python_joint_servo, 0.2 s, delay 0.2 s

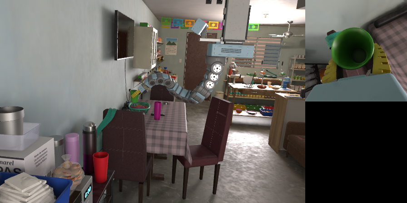R joints -7 11 30 30 44 -34 -140, 761 -82 1202, 69 -19 -70, -26 -97 0, 67. Torso joints 576. Base. Camera 384 1929 1629, 10 -97 -22, -99 -12 5
arm.servo_j([-0.116, 0.187, 0.521, 0.526, 0.775, -0.591, -2.444])
arm.gripper.move(0.067)
torso.move(0.576)
base.move(0.000, 0.000, 0.000)

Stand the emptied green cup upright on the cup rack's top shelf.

arm.gripper.move(0.046)
base.move(0.000, 0.127, 0.002)
